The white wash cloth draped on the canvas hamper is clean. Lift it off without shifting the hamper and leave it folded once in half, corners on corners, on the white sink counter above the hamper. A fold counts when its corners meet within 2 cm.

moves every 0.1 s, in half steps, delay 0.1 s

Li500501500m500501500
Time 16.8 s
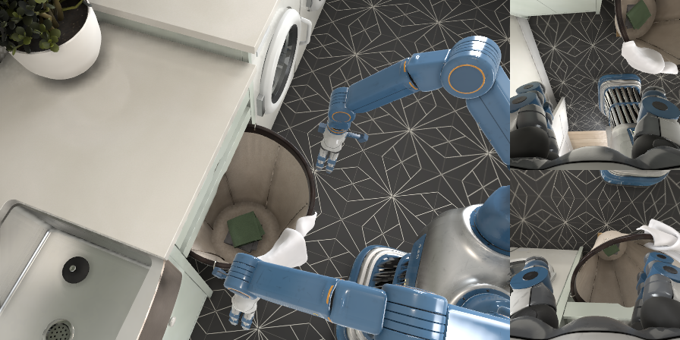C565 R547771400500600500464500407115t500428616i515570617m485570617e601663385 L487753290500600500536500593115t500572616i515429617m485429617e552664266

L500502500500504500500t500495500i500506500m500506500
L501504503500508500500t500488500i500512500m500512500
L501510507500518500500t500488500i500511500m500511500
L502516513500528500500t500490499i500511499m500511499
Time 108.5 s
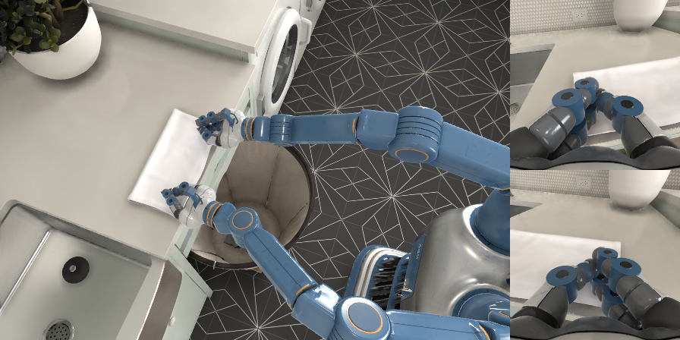C565 R457729393406526522522500597000t500494614i517506619m483503617e575682357 L440729345416526547548500588000t500506615i517496618m483496618e537696264

Li499498501
Rt500497502i499501501m502504502
hold
Ri499501500
Rt500499501m502502501
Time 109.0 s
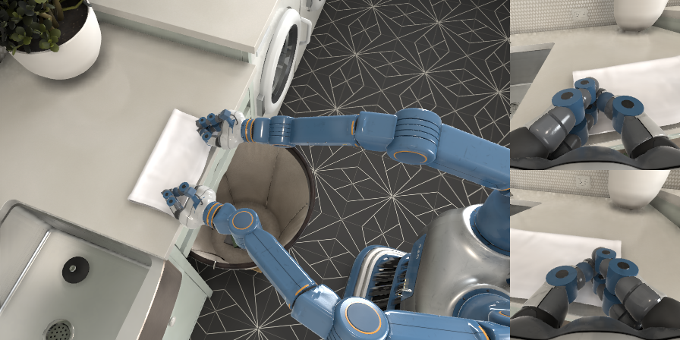C565 R457730393406526522522500597000t500492615i517505618m483505618e574683357 L440730345415526547548500588000t500507615i517496618m483496618e537697264

R500500500 L501500498
R500504500 L501504498
R502508501 L502508501
R502508501 L502510501
R502508501498500499500t500505498i499498499m501497498 L501510498
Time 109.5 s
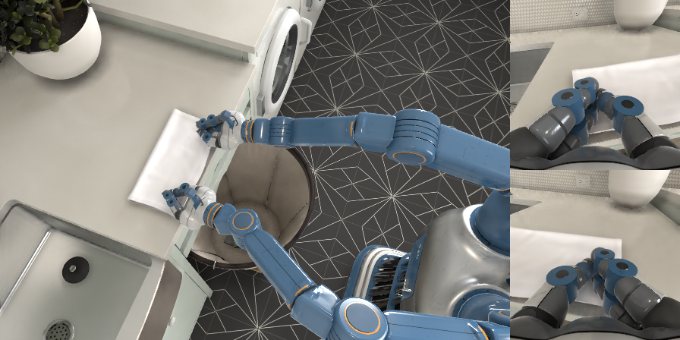C565 R457731393406526522522499597000t500492616i517504618m484505618e574684357 L440731345415526547548500587000t500507615i517495618m483496618e537698264

R500508500t500510494i499492496m501491495e496508491 L501508498t500491497i498505498m502505498
R500508500t500515490i499487492m501487492e495508488 L501508498t500486492i498510494m502510494
R501510498t500515489i499487491m501487491e497506494 L501510498t500483489i498513491m501513491
R501510498m501487491e497506496 L500510500t500485489i498514491m501514491
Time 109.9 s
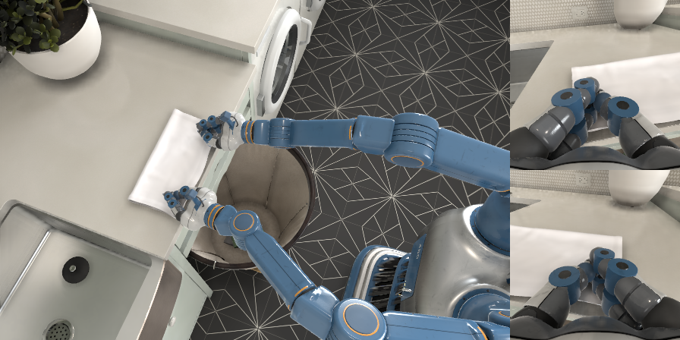C565 R457732393406526522522500597000t500496614i517502616m484503617e573685356 L440732344415526547548500587000t500503614i517496618m484496618e537699264

R500500500t500513490 L500500500
hold
hold
hold
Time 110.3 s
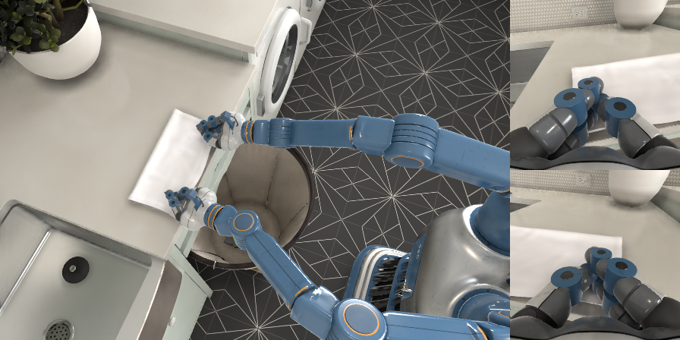C565 R457732393406526521522500597000t500499613i519497614m483503617e573685356 L440732344415526547548500588000t500501614i518501615m483497617e537699264

Li497508494
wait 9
R497504501500502500500 L496504503
R493504501 L493504505501502498500
R486504504 L487504507
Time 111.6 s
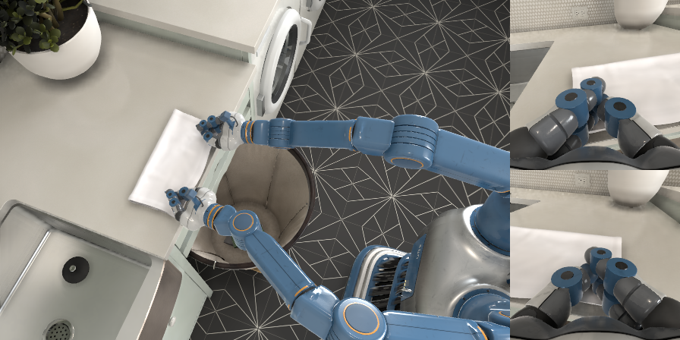C565 R456732393406526522523500597000t500499613i519497614m483503617e573685356 L439732345415526547548500587000t500500613i519503613m483498617e537699264

R480506507e491528504 L482504508
R477506508 L479504509
R480504507 L479504509
R485506508 L483504507
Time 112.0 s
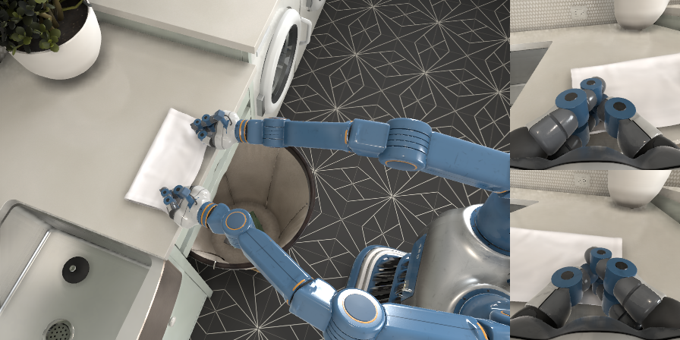C565 R452732394406526522523500597000t500499613i519497614m483502617e571690357 L436732346416526547549500587000t500500613i519503613m483500616e537700269

R487506507 L488504505
L494502503
Rt500511492
L499504502
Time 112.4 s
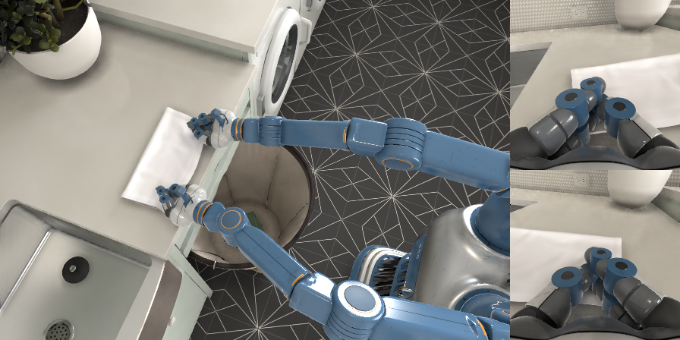C565 R451732395406526522523500597000t500499613i519497614m483502616e571694359 L434732347416526547549500587000t500500613i519503613m482500615e537701272

hold
Rt500511491m502488491
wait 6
R500494500i498493495m502488492 L499494502t500489491i498506496
R503482499t500503496i498500499m502495496 L502482501t500496496i498499500m502503497
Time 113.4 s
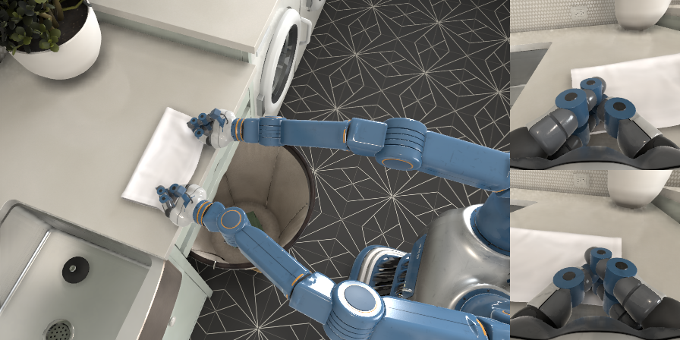C565 R450732395406526522523500597000t500500613i519497614m483502616e571694359 L434732347416526547549500587000t500500613i519503613m482500615e537702273

R512470499499498502500t500489502i498515504m502510501 L509468496499500502500t500510501i498484504m502488502
R524460497t500477504i498526504m502522502e513448489 L518458487t500525504i498475505m502477503
R545460497500496500500t500476503m502524501e521428482 L534464471500504500500t500526503i498472504m502475502
R565472497500494500500i498518503m502520501e531416485 L548474458500506500500t500520503i497479503
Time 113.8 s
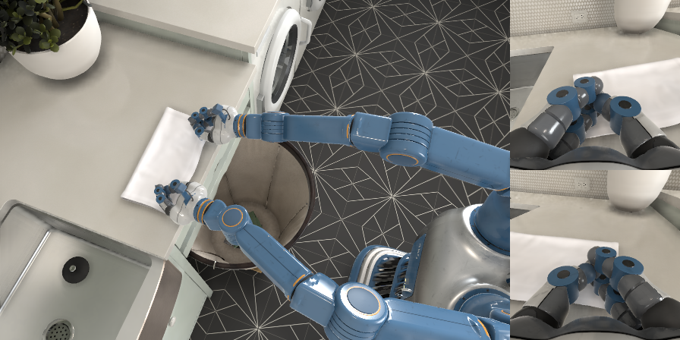C565 R453727395406526521522501597000t500493614i519505615m482505616e573687358 L435726346416526547549500587000t500506614i519496615m482496616e538696270

R577478496500492500500t500489500i498512501 L555478453500506500500t500511500m502487500
R581480498500492500500t500494500 L560480453500508500500i498493500
R581482498500492500500 L560482453500508500500
R575482495500492500500m501502500 L555482453500508500500
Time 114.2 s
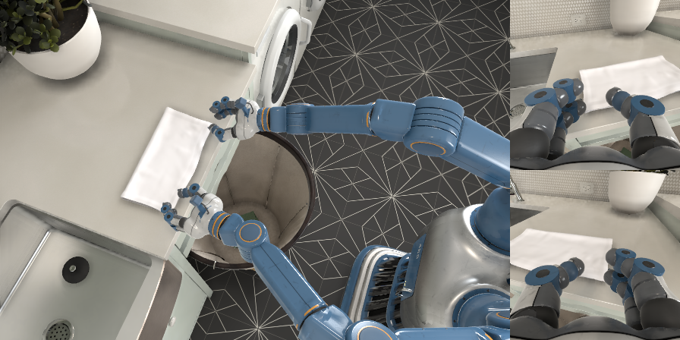C565 R469721395405525516517501599026t500474616i516523617m484524617e581669356 L447721336418526551553500585027t500526616i516476617m484476617e540687251

R559486496500494500500 L545486463500508500500
R542490498501496498500 L531490476
R521496500 L514496487
R506498501 L505498496
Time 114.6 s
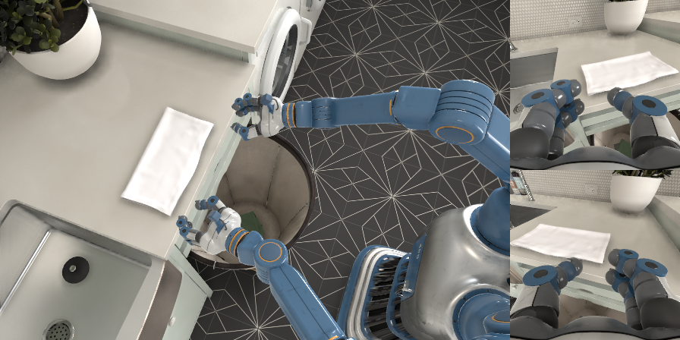C565 R482718394404526512513500599030t500473616i516525617m485525617e589659356 L457718328421526555557501582030t500527616i515474617m485474617e544682238

hold
hold
hold
hold
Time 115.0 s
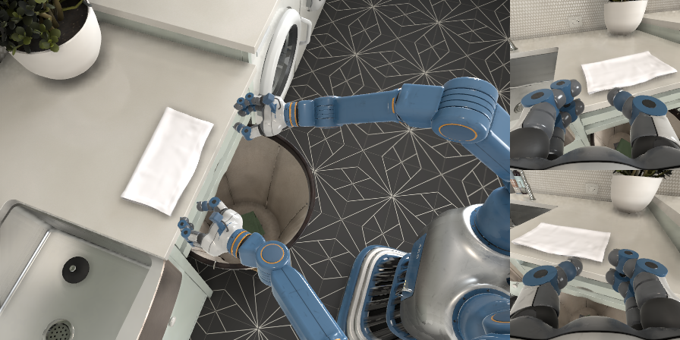C565 R483718394404526512513500599030t500473616i516525617m485526617e589658356 L457718327421526555557500582030t500527616i515474617m485474617e544682237

hold
hold
hold
hold
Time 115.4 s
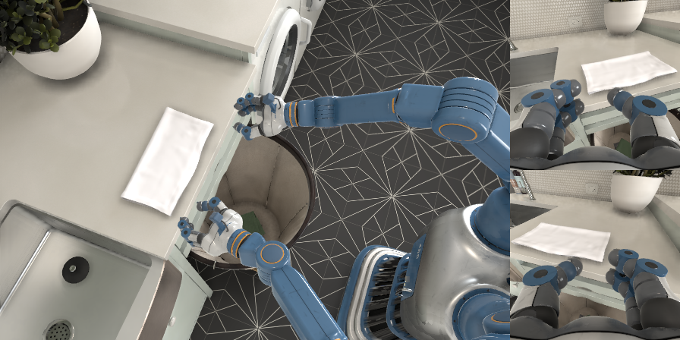C565 R483718394404526512513500599030t500473616i516525617m485526617e589658356 L457718327421526555557500582030t500527616i515474617m485474617e544682237

done
